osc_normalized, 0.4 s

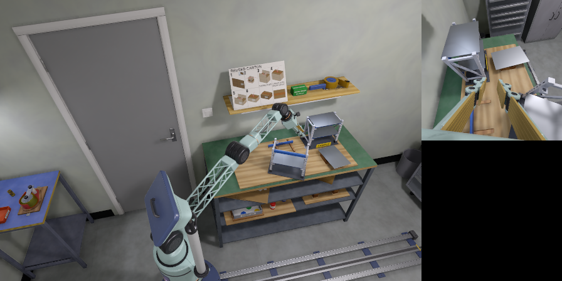R -1233 61 257, -51 32 -80, 72 68 -18, 34. Base. Camera 278 771 1678, -47 -56 -68, -72 69 -8

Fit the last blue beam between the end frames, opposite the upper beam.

[0.001, -0.001, -0.226, 0.000, 0.000, 0.000, 0.61, 0.000, 0.000, 0.000]
